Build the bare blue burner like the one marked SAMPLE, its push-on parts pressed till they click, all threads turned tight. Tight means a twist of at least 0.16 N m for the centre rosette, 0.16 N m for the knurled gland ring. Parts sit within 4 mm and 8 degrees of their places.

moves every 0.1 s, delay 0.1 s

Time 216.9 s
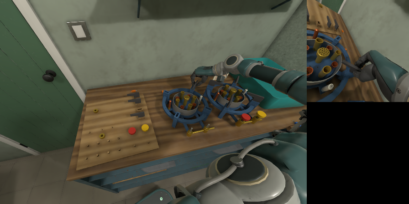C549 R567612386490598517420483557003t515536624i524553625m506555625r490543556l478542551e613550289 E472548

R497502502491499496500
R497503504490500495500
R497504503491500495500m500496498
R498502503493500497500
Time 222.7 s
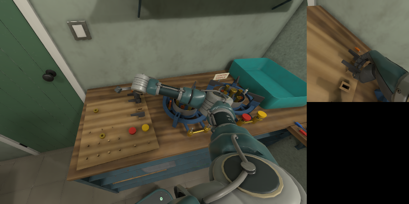C549 R480631371501600500475500597015t515532625i524562626m507562625r490540566l479539560e566589322 E472548

Rt500505500i500494500m500495500
Rt500505500i500494500m500495500
Rt500500499i499499500m500495500
Rt500505498i499497498m499498499r500500499
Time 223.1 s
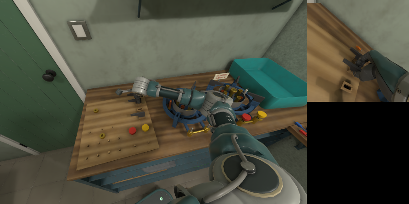C549 R480633371501600500475500597006t515536625i525556626m507557626r490540566l479539560e566589322 E472548

Rt501509497i498496498m499498498r500500497l500500498
Rt501511497i499495498m499498498l501500497
Rt501515495i498493497m500495497r500500497
Ri498492497m500494497r500500497l501501497
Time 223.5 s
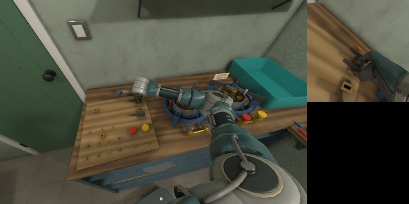C549 R480633371501600500475500597004t515537624i524556626m506556625r490540564l479539558e566589322 E472548

Rm500493497r500500497
Ri499492497r500500497l500500498
R500496499r500500497l500500498
R500492499
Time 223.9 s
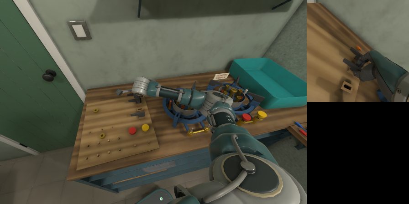C549 R480634371501600500475500597003t515537624i523556626m507556625r490540561l479539555e566589322 E472548

R499487499r500501497l500501498
R499484498
R500483498
R501482499t502514495r499501499l500501499
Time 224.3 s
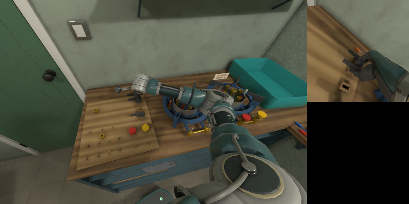C549 R480629371501600500475500597003t515537624i524555625m507556625r490541557l479540553e566588323 E472548

R507477497500502500500
R516471494501504500500
R532469489502508500500r500501499l500501499
R546470485503512499500
